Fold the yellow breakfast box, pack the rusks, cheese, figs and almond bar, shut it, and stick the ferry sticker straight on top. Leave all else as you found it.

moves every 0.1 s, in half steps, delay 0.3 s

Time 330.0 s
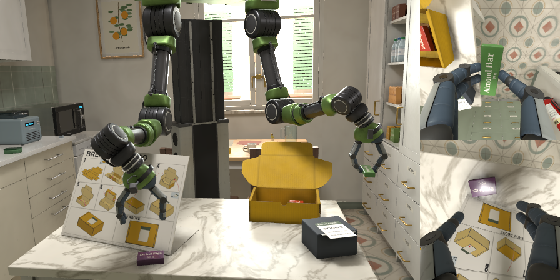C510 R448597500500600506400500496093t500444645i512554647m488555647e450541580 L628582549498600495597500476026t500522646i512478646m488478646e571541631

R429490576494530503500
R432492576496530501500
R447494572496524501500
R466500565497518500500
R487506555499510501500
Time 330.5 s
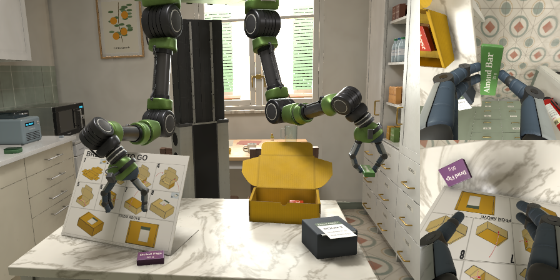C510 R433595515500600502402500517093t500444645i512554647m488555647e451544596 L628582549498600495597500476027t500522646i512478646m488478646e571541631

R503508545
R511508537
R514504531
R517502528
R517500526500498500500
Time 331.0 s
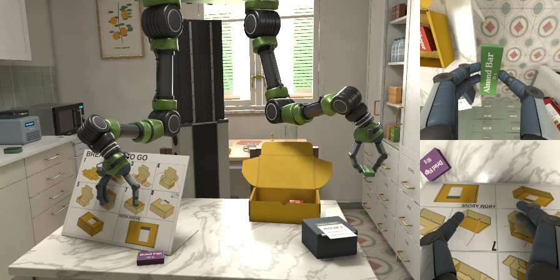C510 R426596528500600500404500530093t500444645i512554647m488555647e455546606 L628582549498600495597500476027t500522646i512478646m488478646e571541631

R515500524
R515500524
R517500523m500499500
R517500523500498500500
R517500523t500501500
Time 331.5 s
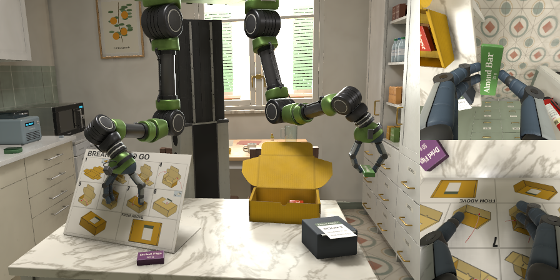C510 R429596533500600500404500529093t500445645i512554647m488555647e458546611 L628582549498600495597500476027t500522646i512478646m488478646e571541631

R517500523
R517500523500498500500m500499500
R515500521
R508498509m500498500
R500500494
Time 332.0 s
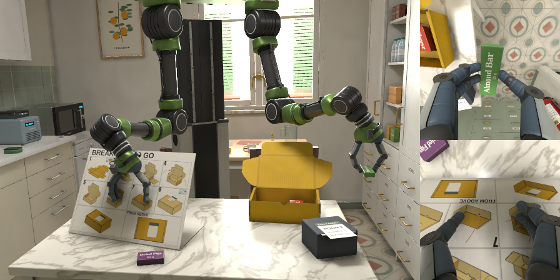C510 R433596537500600500404500528092t500445645i512554647m488555647e461546616 L628582549498600495597500476027t500522646i512478646m488478646e571541631

R493500484
R490500479m500500501
Rm500501500
hold
hold
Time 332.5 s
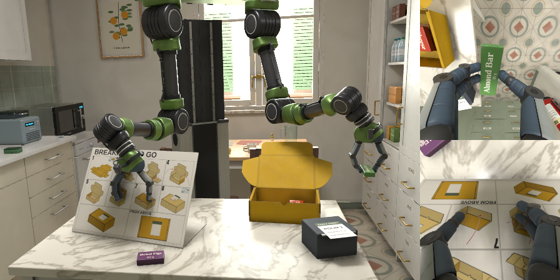C510 R434596538500600500404500527091t500445645i512554647m488553647e461546617 L628582549498600495597500476027t500522646i512478646m488478646e571541631

hold
hold
R499498501
R503492492497498500500
R510480476494494500500
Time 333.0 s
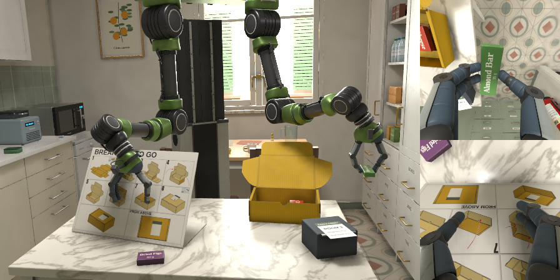C510 R433596536500600500404500527091t500445645i512554647m488554647e460546615 L628582549498600495597500476027t500522646i512478646m488478646e571541631

R521462453490488501500
R533444428486482503500
R543432407483476503500
R550432394483472503500
R556440386487468501500
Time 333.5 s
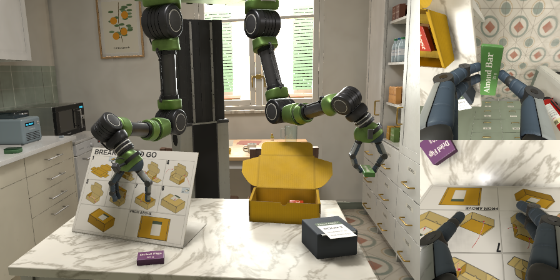C510 R435594532499600498403500525091t500445645i512554647m488554647e459546614 L628582549498600495597500476027t500522646i512478646m488478646e571541631

R563456382494464500500
R567472377501462499500
R567488375510464499500
R556520391523470500500
R537562424537482503500
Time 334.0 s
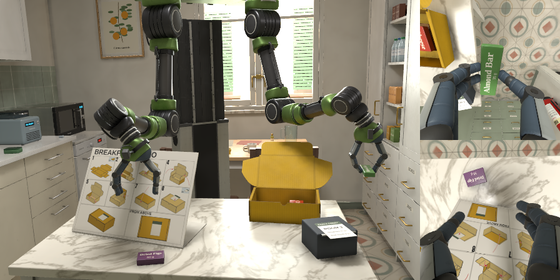C510 R445582510499599488400499505091t500445645i512554647m488554647e453545598 L628582549498600495597500476027t500522646i512478646m488478646e571541631

R520586466541490504500
R507584501533496504500
R501560518520498503500
R498532518510500501500
hold
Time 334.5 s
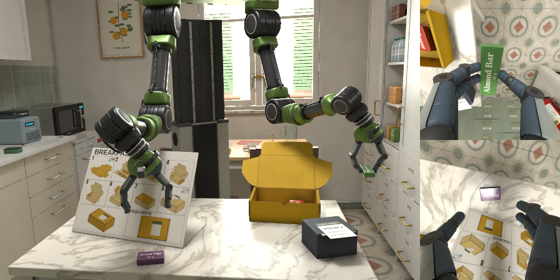C510 R455588491499600506401500486091t500445645i512554647m488554647e451537570 L628582549499600495597500476027t500522646i512478646m488478646e571541631

hold
hold
hold
R500522503500502500500
R499544504500504500500
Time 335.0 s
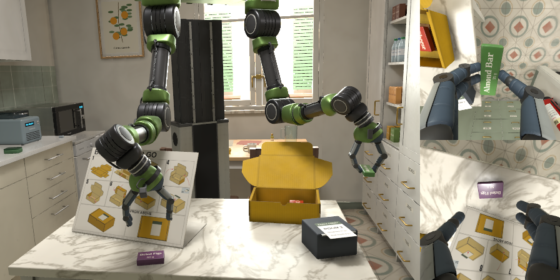C510 R455596493498599516401500485091t500445645i512554647m488554647e451535567 L628582549498600495597500476027t500522646i512478646m488478646e571541631

R497570506500506500500
R496582504
R496584504497504500500
R497576503497504500500
R497566503
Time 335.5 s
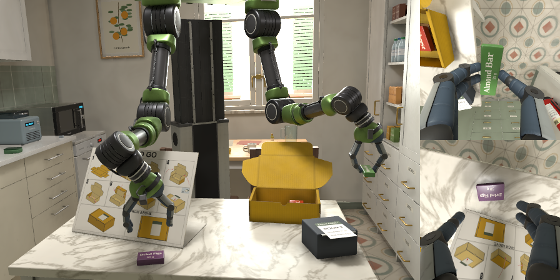C510 R454602493498599516401500487091t500445645i512554647m488554647e451535567 L628582549498600495597500476027t500522646i512478646m488478646e571541631

R499558504
R499552504
R500544503
R500530503
hold
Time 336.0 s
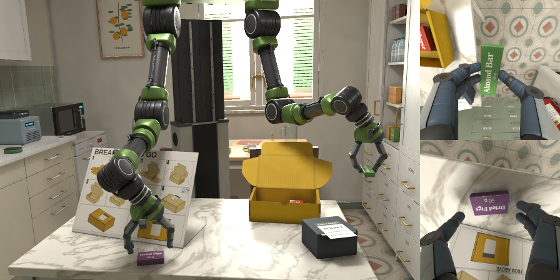C510 R454618493499599516401500490091t500445645i512554647m488554647e450533563 L628582549498600495597500476027t500522646i512478646m488478646e571541631

hold
hold
hold
hold
hold
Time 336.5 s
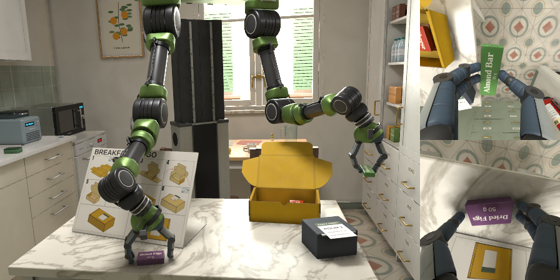C510 R454624493499599515401500490092t500445645i512554647m488554647e449531560 L628582549498600495597500476027t500522646i512478646m488478646e571541631

hold
hold
R501496504
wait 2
R501498501
Lt500485494i500509498
Rt500504500i500496500m500496500
Rt500505500i500495500m500495500
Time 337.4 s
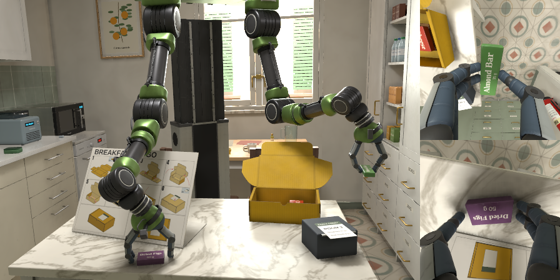C510 R454624494499599515401500490092t500445645i512554647m488554647e449531560 L628582549498600495597500476027t500522646i512478646m488478646e571541631

Rt500505500m500495500
Rt500505500i500495500m500495500 Li500511497m500513496
Rt500505500i500495500m500495500
Rt500505500i500495500m500495500
Rt500505500i500495500m500495500
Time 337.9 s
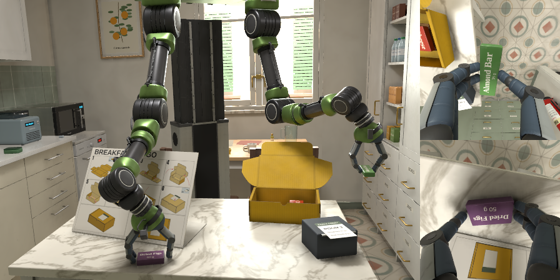C510 R454624493499599515401500490082t500450645i512549647m488549647e449531560 L628582549498600495597500476026t500521645i512477646m488477646e571541631

Rt500505500i500495500m500495500
Rt500501500i500499500m500499500
Rt500507500i500495500m500495500
Rt500513499i500491500m500491500
Rt500517498i500487499m500487499
hold
Rt500517498i500486499m500486499
Rt500516498
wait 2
